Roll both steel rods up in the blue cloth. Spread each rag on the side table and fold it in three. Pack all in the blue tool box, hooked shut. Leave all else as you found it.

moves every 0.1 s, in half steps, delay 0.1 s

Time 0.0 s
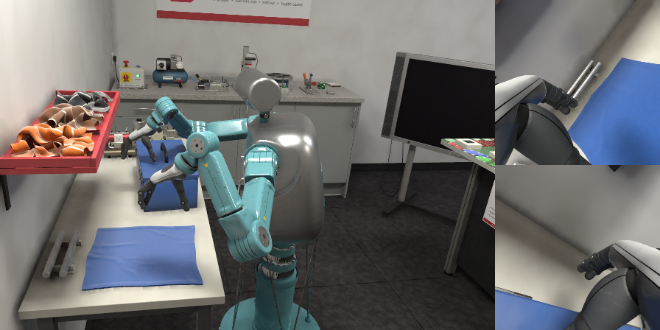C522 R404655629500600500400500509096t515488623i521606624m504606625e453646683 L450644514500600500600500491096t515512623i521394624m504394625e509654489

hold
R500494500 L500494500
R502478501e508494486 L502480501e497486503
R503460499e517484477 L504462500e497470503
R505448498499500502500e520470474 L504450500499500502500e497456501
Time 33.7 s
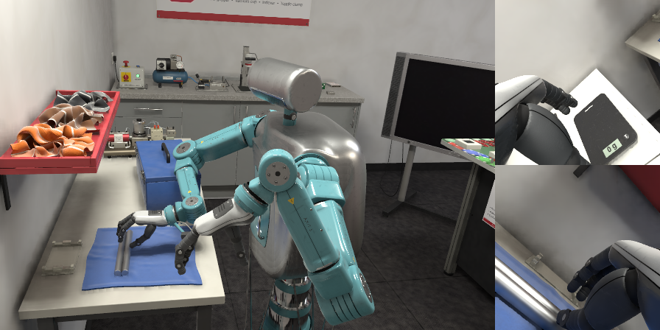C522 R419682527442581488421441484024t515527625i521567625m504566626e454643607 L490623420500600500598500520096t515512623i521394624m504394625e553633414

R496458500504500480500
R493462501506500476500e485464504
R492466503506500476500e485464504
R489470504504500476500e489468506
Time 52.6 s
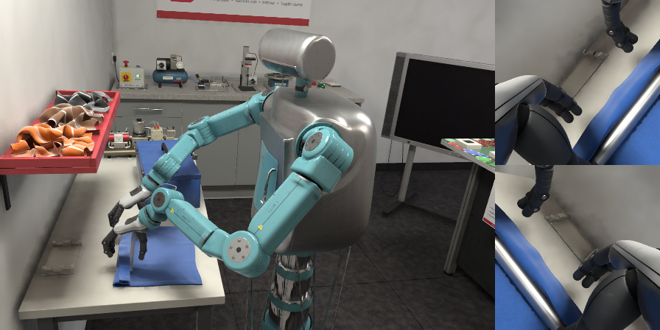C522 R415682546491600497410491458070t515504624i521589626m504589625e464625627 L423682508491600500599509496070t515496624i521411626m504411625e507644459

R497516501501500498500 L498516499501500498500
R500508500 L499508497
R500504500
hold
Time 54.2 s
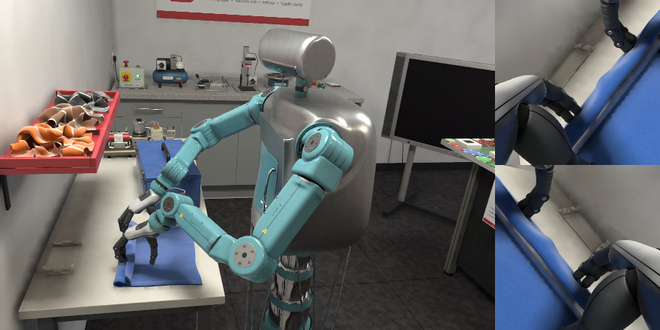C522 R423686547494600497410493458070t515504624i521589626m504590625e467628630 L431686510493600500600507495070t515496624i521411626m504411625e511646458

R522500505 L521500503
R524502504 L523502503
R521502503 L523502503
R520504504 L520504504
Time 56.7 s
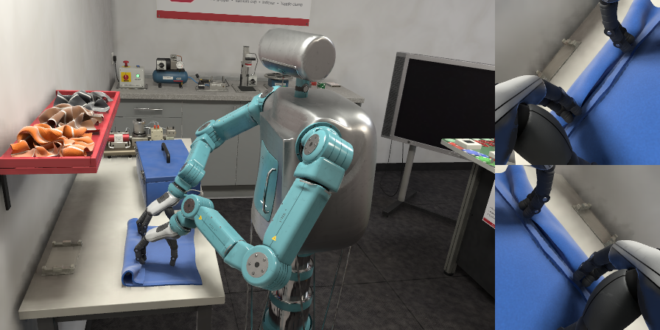C522 R437688550495600497410494457072t515504624i521590626m504591626e471631634 L444689513494600500600506495070t515496624i521411626m504411625e519650456

R508502501m500499500 L510506502
R508504501 L510506502
R508506501 L508508501m500499500
R506506501 L506506501
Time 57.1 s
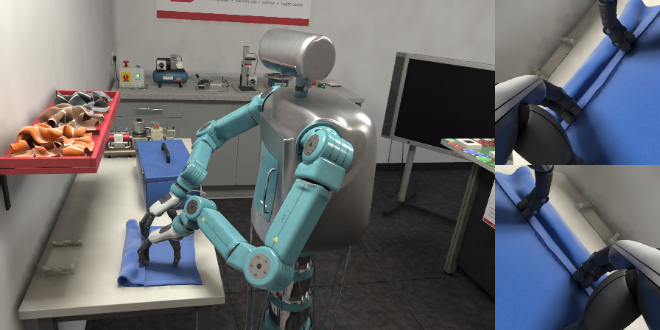C522 R439689551495600498410495457070t515504624i521590626m504589626e472631635 L446690513494600500600506495069t515496624i521411626m504412626e520651456

hold
hold
R500500500
hold
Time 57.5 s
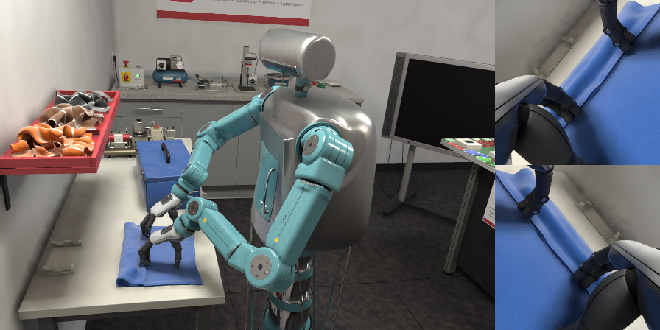C522 R440690551495600498410495457070t515504624i521590626m504589626e472632635 L447691513494600500600506495070t515496624i521411626m504411626e521651456

hold
hold
hold
hold
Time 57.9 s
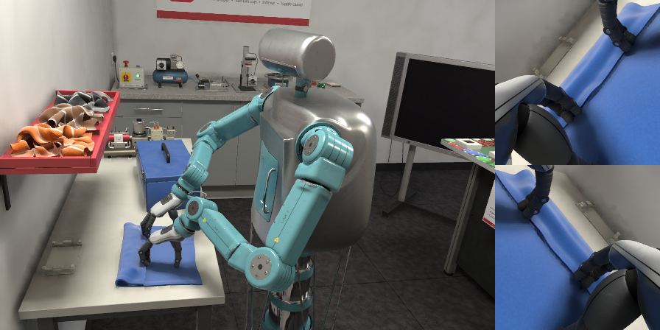C522 R440690551495600498410495457070t515504624i521590626m504589626e472632635 L447691513494600500600506495070t515496624i521411626m504411626e521651456

hold
R498498499 L498498499
R496498500 L494496499
R492496499 L492494499
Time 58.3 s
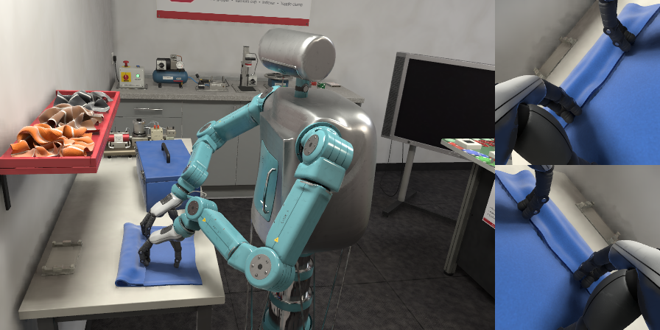C522 R439690551495600498410495457070t515504624i521590626m504589626e472632635 L447690513494600500600506495070t515496624i521411626m504411626e521651456

R490496498 L490494498
R488494497499500502500 L488492497499500502500
R486496496 L486492498
R484496497499500502500 L484496497
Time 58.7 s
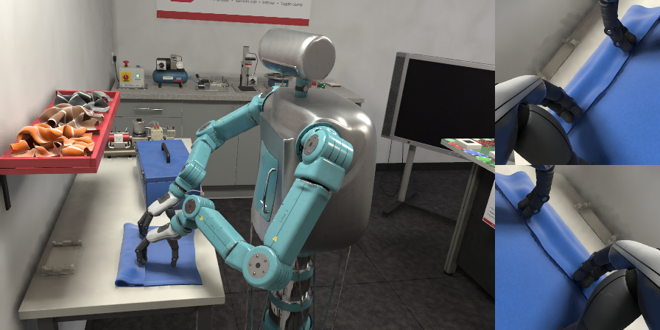C522 R437689550494600497410494457070t515504624i521589626m504589626e471631635 L444689513494600500600506495070t515496624i521411626m504411626e520651456

R484498497 L484498497
R484500497 L485500495
R485500495 L484498497
R484498497 L482498496
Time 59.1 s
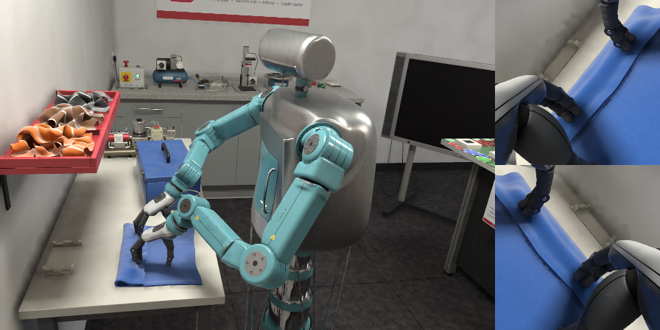C522 R434688549494600497410493457070t515504624i521589626m504589626e471631634 L441688512494600500600506495070t515496624i521411626m504411626e518650456

R484498497 L482500496m500499500
R482498496m500502500 L482500496m500498500
R482498496m500502499 L484500497m500497500
R482500496 L483498495
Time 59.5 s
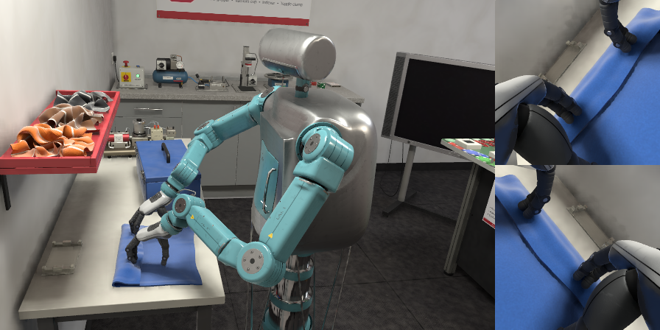C522 R430687549494600497410493457070t515504624i521589626m504588625e470630633 L438688512493600500600507495069t515496624i521411626m504413625e516649457

R482500496m500503500 L483498495i500499500m500496500
R482500496 L482500496
R484502497 L482502496
R484502497 L482502496
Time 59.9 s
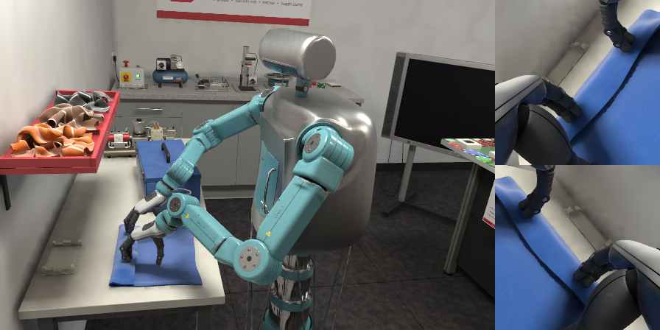C522 R427687548493600497410493457071t515504624i521589626m504589625e468629631 L434687511493600500600507495070t515496624i521411626m504411625e514648458

R484502497 L484504497
R486504498 L486504496
R488504497 L488504497i500500499
R492502499i500499499 L492504499
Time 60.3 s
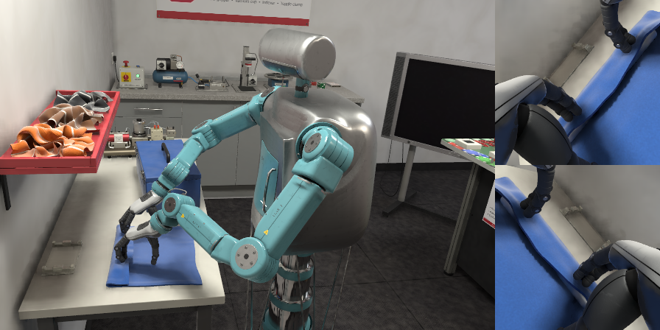C522 R423687547493600497410493457071t515504624i521590626m504591625e468629630 L431687510493600500600507495071t515496624i521410626m504409625e512647459

L496504498
R498502499 L498504499m500500501
Re496494498 Lm500501501
Rm500499501 Li500501501
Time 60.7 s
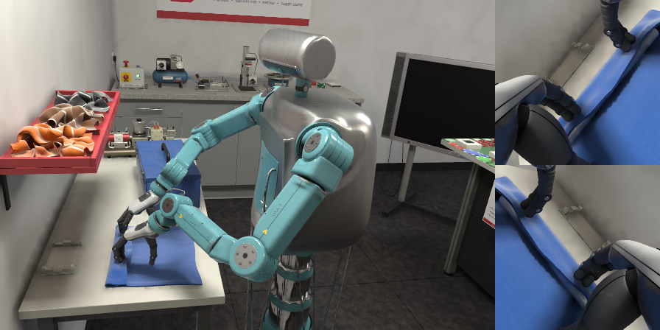C522 R423687547494600497410493457071t515504624i521590625m504591625e467629630 L430687510493600500600507495071t515496624i521410625m504409625e511647459

Ri499499501
Lm499501500
R498496499m500499500 L500500500
R494494499 L498496499501502498500m500502499
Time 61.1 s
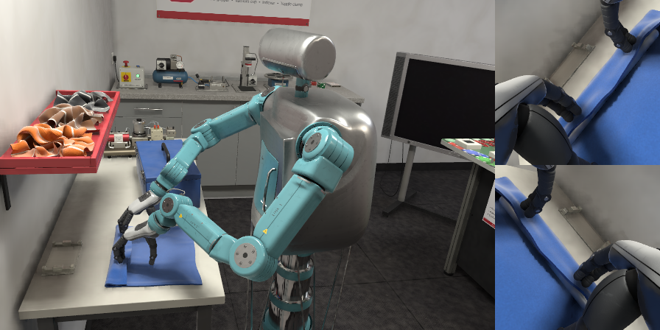C522 R423687547494600497410493457071t515504624i521589625m504590626e467628629 L430687510493600500600507495071t515496624i521410625m504409626e511647459

R489492500i500499500 L493494497
R486492498i501500500 L486494496
R478496495 L480496496
R475500493 L476498496m500499500
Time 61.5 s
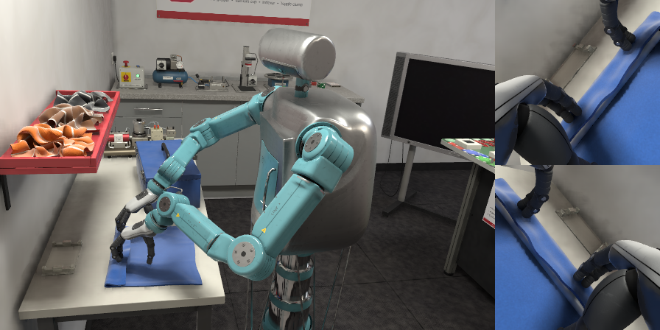C522 R420685547494600497410493457070t515504624i521589625m504589626e466627629 L428686510494600500600506495070t515496624i521411626m504411625e510646459

R474502495 L474502495
R476502496 L476502496
R482508496 L484508497
R490512498 L490514498
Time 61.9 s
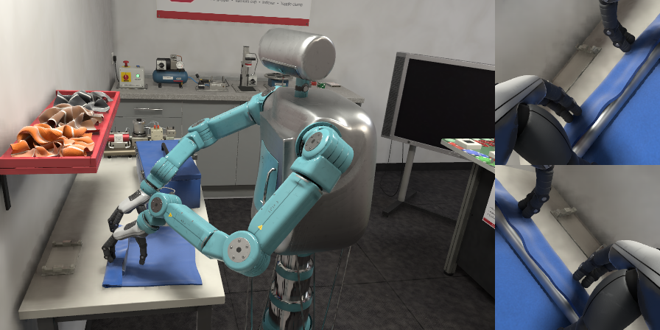C522 R415686546494600497410493457070t515504624i521589625m504589626e465627626 L423686508494600500600506495070t515496624i521411626m504411625e507644460

R496514500 L494514499
R496510498 L497510501
L500506500
Le498498495
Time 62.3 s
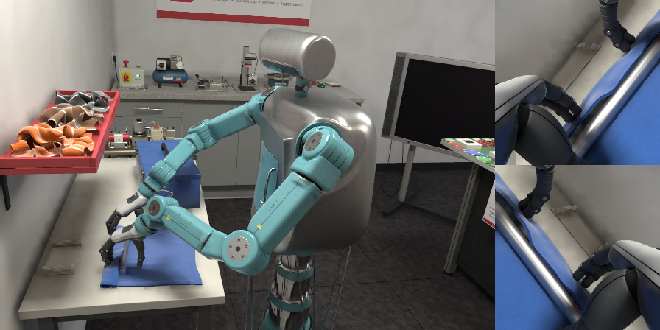C522 R414688545494600497410493457070t515504624i521589625m504589626e465628625 L421688508494600500600506495070t515496624i521410625m504411625e506644461

hold
hold
hold
R502500501 L502502501
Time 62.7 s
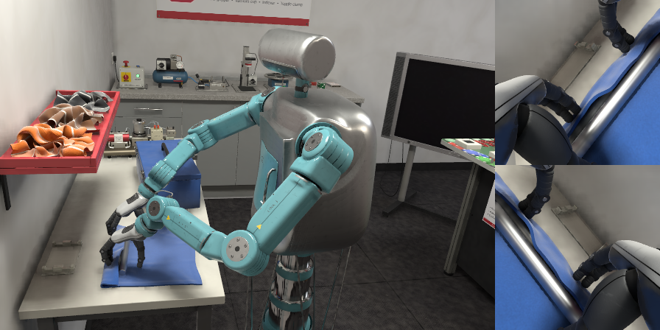C522 R414688545494600497410493457070t515504624i521589625m504589626e465628625 L421688508494600500600506495071t515496624i521410625m504411625e506644461

R505502502 L504502500i500502500
R509502504 L508502501499498502500
R512502503 L510502502
R514502504 L514502502i500503500
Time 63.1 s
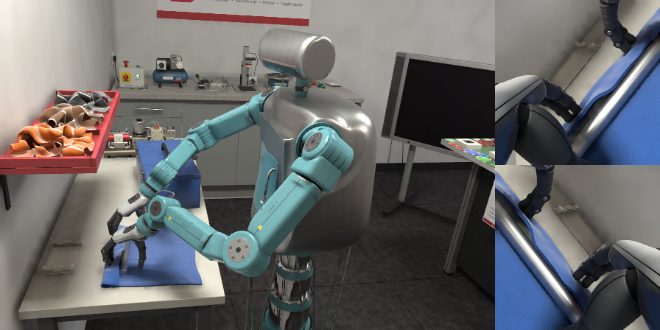C522 R415688546494600497410493457071t515504624i521590625m504589626e465628626 L422688509493600500600507495071t515496624i521410625m504411625e507645461

R515502505 L516502503
R516500503 L516502503501500498500
R518500504e501496507 L516502503
R518502504 L518504504
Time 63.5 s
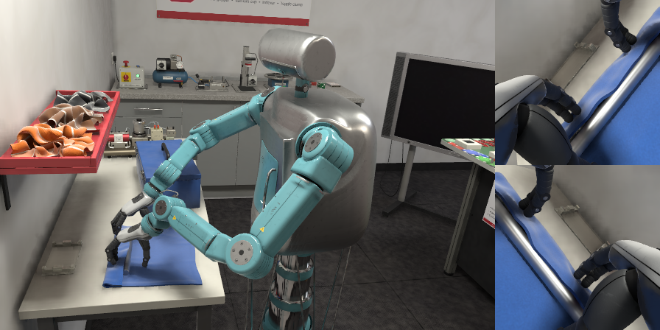C522 R418688546493600497410493457072t515504624i521591625m504590626e466629627 L425688509492600501600508496071t515496624i521410625m504410625e509646460

R518504504i500497500 L518504504
R518506504i500496500 L518506504i501504500
R516506503m500499499 L518508504i501504501
R516508503 L519508502m500501501
